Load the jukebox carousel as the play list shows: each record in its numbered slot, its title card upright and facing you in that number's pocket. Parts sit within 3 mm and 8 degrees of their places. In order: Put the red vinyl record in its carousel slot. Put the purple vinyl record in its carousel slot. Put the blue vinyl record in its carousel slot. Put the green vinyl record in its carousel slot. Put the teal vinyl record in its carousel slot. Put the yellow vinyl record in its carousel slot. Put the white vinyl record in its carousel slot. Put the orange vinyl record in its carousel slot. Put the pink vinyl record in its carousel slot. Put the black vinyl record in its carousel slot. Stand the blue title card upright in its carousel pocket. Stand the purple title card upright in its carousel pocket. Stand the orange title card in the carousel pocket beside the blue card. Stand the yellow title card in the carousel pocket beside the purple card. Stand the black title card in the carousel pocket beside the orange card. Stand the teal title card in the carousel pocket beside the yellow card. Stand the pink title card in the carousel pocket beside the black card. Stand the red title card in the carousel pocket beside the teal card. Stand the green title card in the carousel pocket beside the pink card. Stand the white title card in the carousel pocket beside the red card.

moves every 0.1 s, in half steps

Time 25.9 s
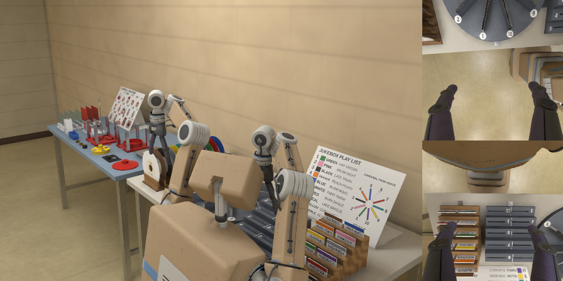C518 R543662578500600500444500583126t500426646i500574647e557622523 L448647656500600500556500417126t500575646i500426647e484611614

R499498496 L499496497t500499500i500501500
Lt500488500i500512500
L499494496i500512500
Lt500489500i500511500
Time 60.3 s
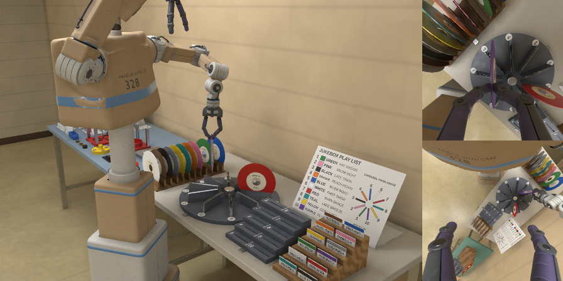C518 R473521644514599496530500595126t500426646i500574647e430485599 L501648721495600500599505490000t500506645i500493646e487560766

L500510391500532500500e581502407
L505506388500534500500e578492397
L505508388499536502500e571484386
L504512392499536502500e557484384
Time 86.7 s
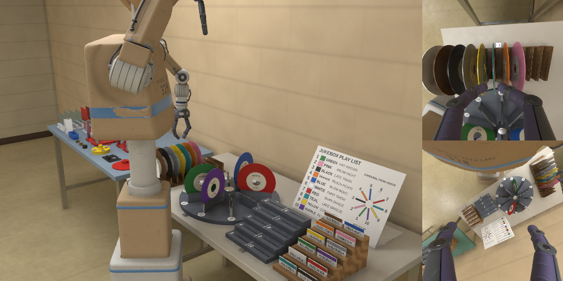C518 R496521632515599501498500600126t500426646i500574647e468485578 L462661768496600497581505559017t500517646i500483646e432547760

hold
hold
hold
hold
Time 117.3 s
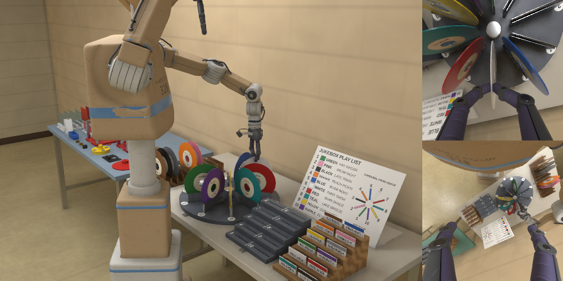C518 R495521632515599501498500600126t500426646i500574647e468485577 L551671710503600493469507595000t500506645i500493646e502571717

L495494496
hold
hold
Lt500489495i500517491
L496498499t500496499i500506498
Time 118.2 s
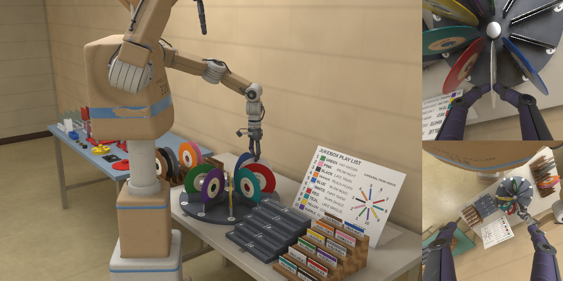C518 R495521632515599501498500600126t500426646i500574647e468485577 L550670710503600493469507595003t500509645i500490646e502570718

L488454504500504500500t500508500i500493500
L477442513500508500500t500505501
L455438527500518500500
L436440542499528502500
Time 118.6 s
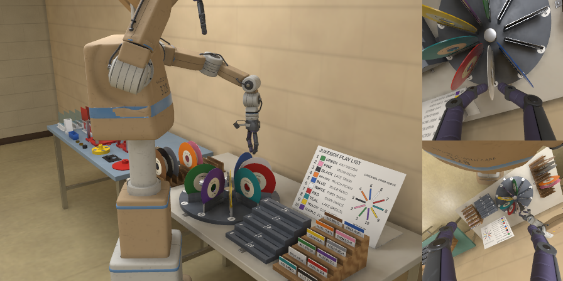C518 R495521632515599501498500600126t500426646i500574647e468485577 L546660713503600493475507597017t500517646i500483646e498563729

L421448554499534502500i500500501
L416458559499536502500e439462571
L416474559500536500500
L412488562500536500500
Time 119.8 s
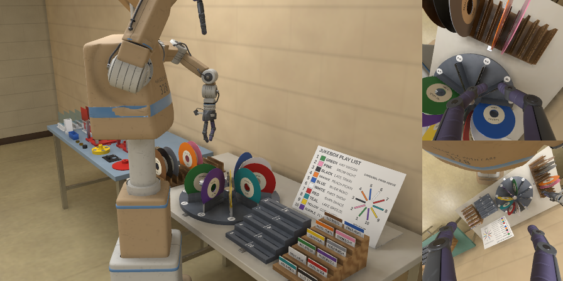C518 R495521633515599501498500600126t500426646i500574647e469484577 L495660752497600494550506586018t500517646i500483647e456553758

L415508561501536498500
L414510562500538500500
L417514561502536501500
L419520560503534499500
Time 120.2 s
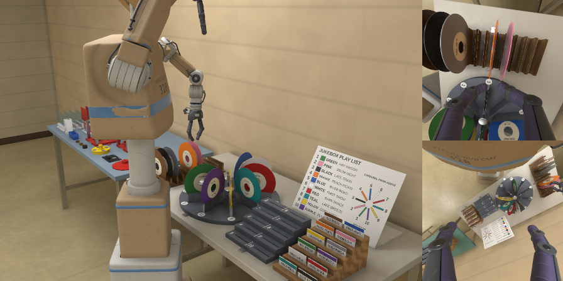C518 R495521633515599501498500600126t500426646i500574647e469484577 L478663766496600496571506570018t500517646i500483647e445551760

L436520547503528499500
L456516532502520501500
L476506515500510500500
hold
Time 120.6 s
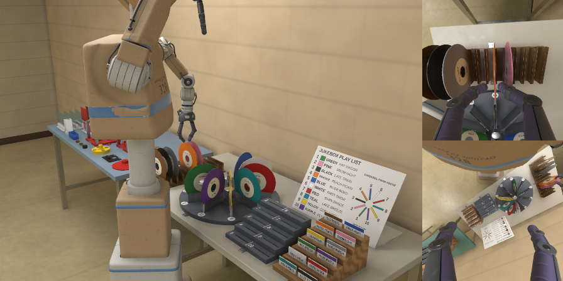C518 R495521633515599501498500600126t500426646i500574647e469484577 L468667774496600496581506559017t500517646i500483647e442551760

hold
hold
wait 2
L499498497
L501498496
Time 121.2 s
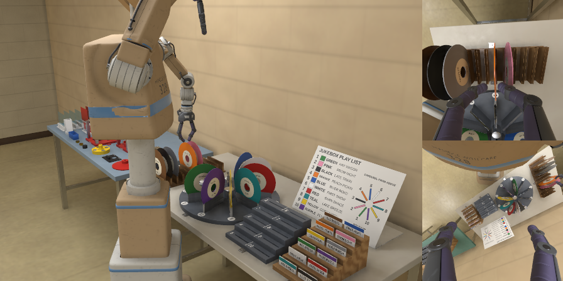C518 R495521633515599501498500600126t500426646i500574647e469484577 L468667774496600496581506559017t500517646i500483647e442551760

hold
hold
hold
L498514499t500495500i500506500
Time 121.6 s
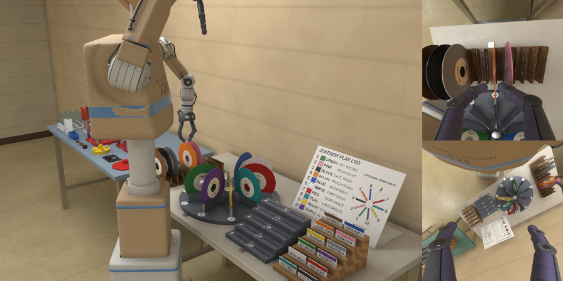C518 R495521633515599501498500600126t500426646i500574647e469484577 L469667773496600497581506559017t500517646i500483647e443551760

L500530500503502499500
L501532498t500494500i500506500
L499524497t500495500i500506500
Lt500495500i500506500
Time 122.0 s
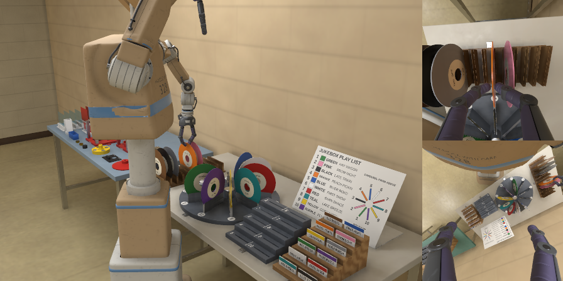C518 R495521633515599501498500600126t500426646i500574647e469484577 L469673774496600497581505558004t500511646i500490647e447555760

L497502497t500495500i500506500
Lt500498499i500504498
Lt500492496i500512494
Lt500487493i500520489
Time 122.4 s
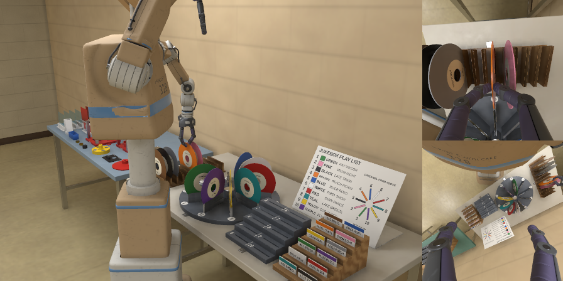C518 R495521632515599501498500600126t500426646i500574647e469484577 L469674774496600498581505558000t500508646i500494647e447555760

Lt500484492i500523487
hold
Li500523487
L499492497
L499482497
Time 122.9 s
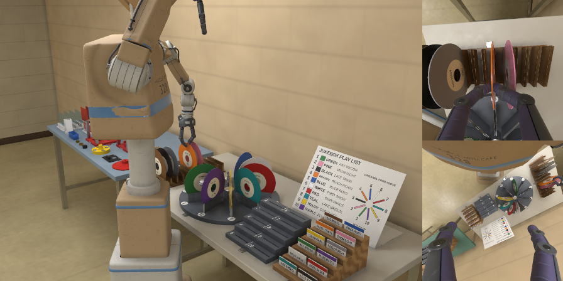C518 R495521633515599501498500600126t500426646i500574647e469484577 L469674774496600498581505558000t500507645i500494646e447555760

L499468497
L497446497
L500426494
L511418474500502500500
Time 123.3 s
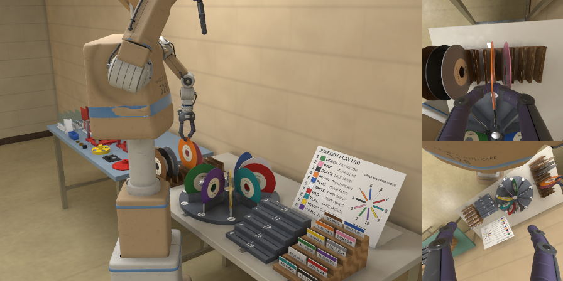C518 R495521633515599501498500600126t500426646i500574647e469484577 L469664773496600498581504558000t500507645i500494646e440550761

L525420449499506502500
L541426427499510502500
L550438417499514502500
L562454413499518502500
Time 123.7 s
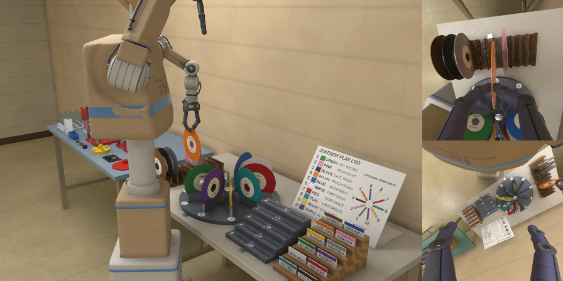C518 R495521632515599501498500600126t500426646i500574647e469484577 L477649761496600499585504553000t500507645i500494646e437546761

L569468411497522501500
L576488415497526503500
L582504422499530502500
L590520431499534502500e617522477
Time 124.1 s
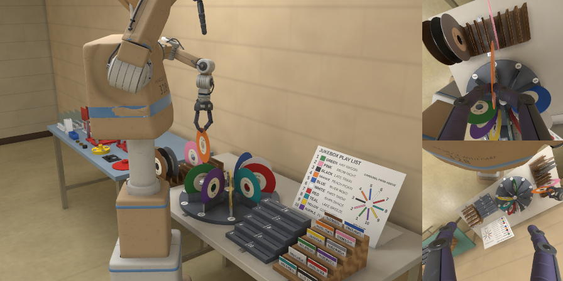C518 R495521633515599501498500600126t500426646i500574647e469484577 L493647744495600499593505537000t500507645i500494646e453551759

L593528440499538502500e619522465
L597530454500538500500
L593534459498538499500
L575528470498530499500
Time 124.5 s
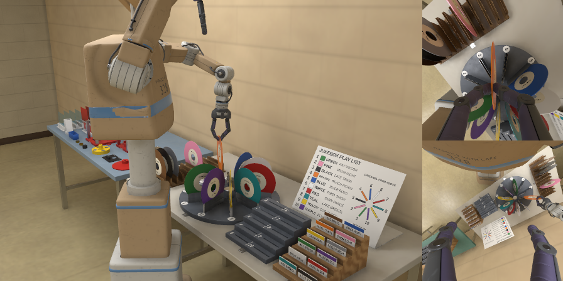C518 R495521632515599501498500600126t500426646i500574647e469485577 L513654734493600499599507510000t500507645i500494646e475556751

L554524478501522498500
L527512488501512498500
hold
L498496499
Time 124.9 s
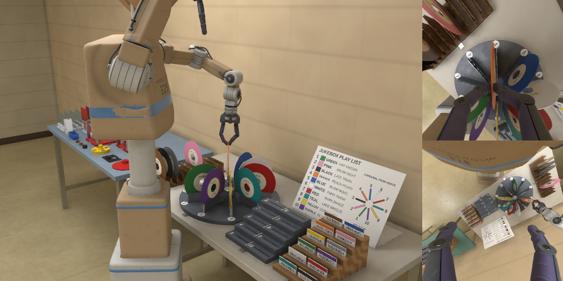C518 R495521632515599501498500600126t500426646i500574647e468484577 L520658731493600500600507500000t500507645i500494646e483558746

hold
L499498497
L499506497503500499500
L501514498
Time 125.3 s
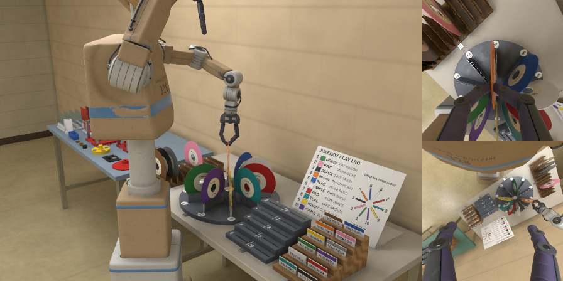C518 R495521633515599501498500600126t500426646i500574647e469485577 L521658731493600500600507500000t500507645i500494646e483559745

L498518499
L498522499
L497528497
L497534497
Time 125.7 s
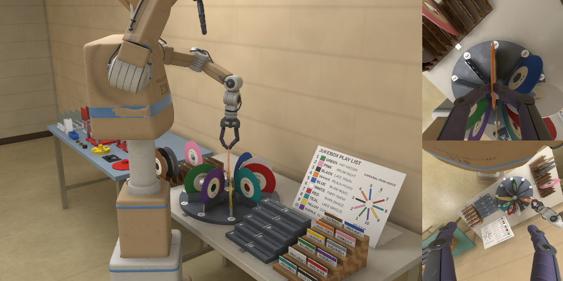C518 R495521633515599501498500600126t500426646i500574647e468485577 L521664731493600501600507500000t500507645i500494646e484562744

L499534497
L499532497
L497518497
L496504499
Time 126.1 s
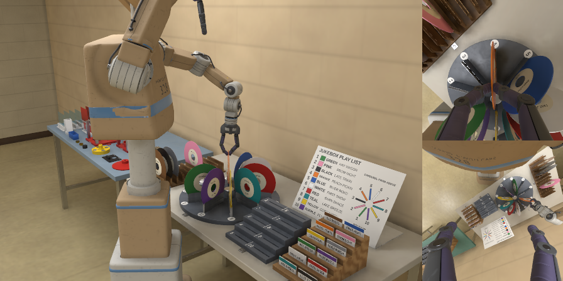C518 R495521633515599501498500600126t500426646i500574647e469485577 L521671731493600501600507500000t500507645i500494646e485566741

hold
hold
L499498497t500489495i500518491
Lt500496498i500506497
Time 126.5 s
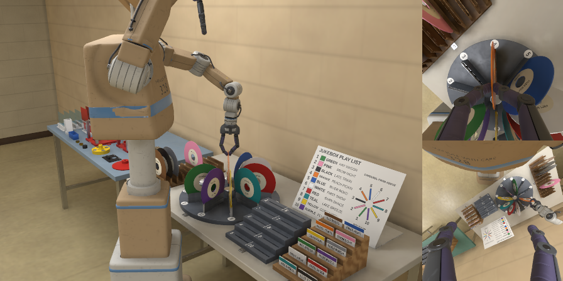C518 R495521633515599501498500600126t500426646i500574647e468485577 L521671731494600501600506500000t500507645i500494646e485566742

Lt500501500i500499500
Lt500503500i500497500
L497488497t500505500i500495500
L496474499t500510500i500490500
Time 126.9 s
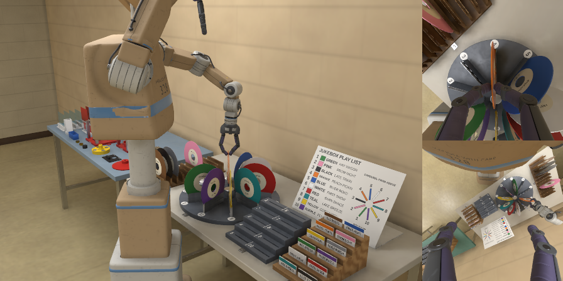C518 R495521633515599501498500600126t500426646i500574647e469485577 L521670731494600501600506500005t500511646i500490647e485566742

L496454501t500508500
L489440507t500504500i500495500
L472436522500494500500
L454436544500488500500
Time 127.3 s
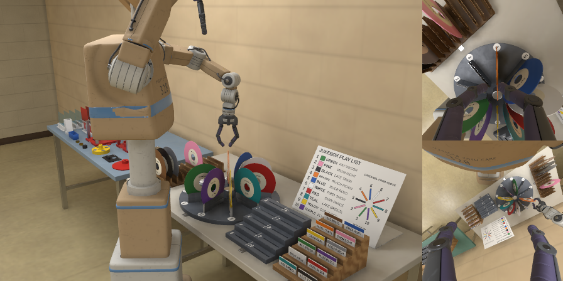C518 R495521632515599501498500600126t500426646i500574647e468485577 L517659735494600501600506503017t500517646i500483647e481560747

L438450560500484500500
L430472567499480502500
L426492573499476502500
L428508571500474500500
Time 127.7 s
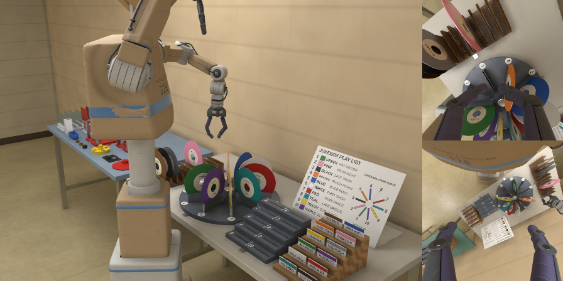C518 R495521633515599501498500600126t500426646i500574647e469485577 L504654750494600500598506518017t500517646i500483647e466555755

L428520571500472500500
L429526569500472500500
L427528569501470498500
L427528569501468498500
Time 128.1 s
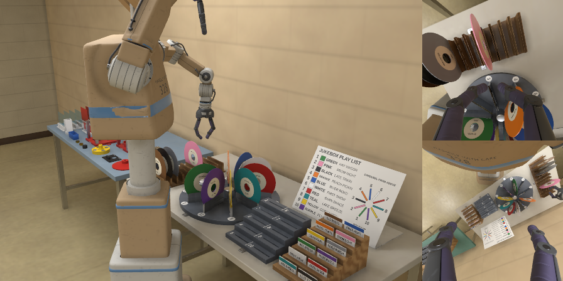C518 R495521633515599501498500600126t500426646i500574647e469485577 L489661764495600498592506538017t500517646i500483647e454554759

L427526569501466498500
L435524565501468498500
L447520552503474499500
L462514534503482499500
